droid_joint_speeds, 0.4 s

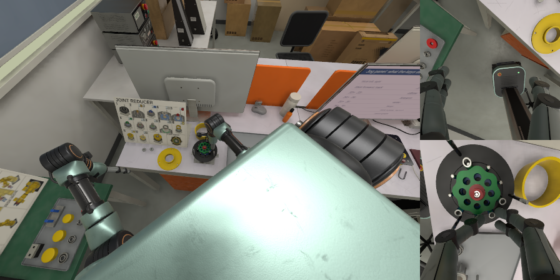R joints -3 9 94 7 -84 34, 431 -299 116, 12 -3 -99, 83 -54 12, 15, tips 0 -17 146, 12 16 147, -12 15 147. L joints 17 -6 93 -6 -110 81, 501 200 243, 0 0 -100, -16 -99 0, 126, tips 0 75 145, 12 -74 147, -12 -74 147. Torso joints 892. Base. Camera 106 -40 886, 39 -30 -87, -60 -80 0

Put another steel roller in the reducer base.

[-0.11, 0.11, 0.17, 0.11, -0.06, 0.05, 0.85, 0.000, -0.003, 0.000, 0.000, 0.004, 0.000, 0.000, 0.006, 0.000, 0.00, 0.00, 0.01, 0.00, 0.00, 0.00, 0.00, 0.000, 0.000, 0.000, 0.000, 0.000, 0.000, 0.000, 0.000, 0.000, 0.000, 0.000, 0.000, 0.000]
